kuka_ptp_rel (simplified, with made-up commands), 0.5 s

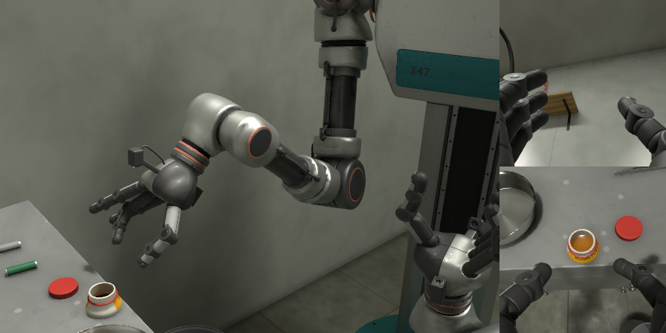R joints 14 -8 7 117 -18 -85 96, 596 -388 88, 67 -25 -70, -35 -93 0, 61, tips 0 -40 145, 23 103 129, 0 38 146, -23 103 129. L joints 28 10 -46 71 -146 -84 -122, 544 61 266, 23 -2 97, -10 -99 0, 69, tips 0 45 145, 23 -42 147, 0 -42 147, -23 -42 147. Torso joints 649. Base. Camera 1161 134 579, -79 -44 -43, -48 88 -1

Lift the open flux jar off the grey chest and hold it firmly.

R: PTP_REL {A1 0.30, A2 -0.44, A3 -0.20, A4 -0.67, A5 -0.90, A6 -0.36, A7 0.77}
R: GRIP(61.1)
L: PTP_REL {A1 7.05, A2 -8.10, A3 -0.67, A4 -20.55, A5 -6.00, A6 -18.78, A7 -0.54}
L: GRIP(68.9)
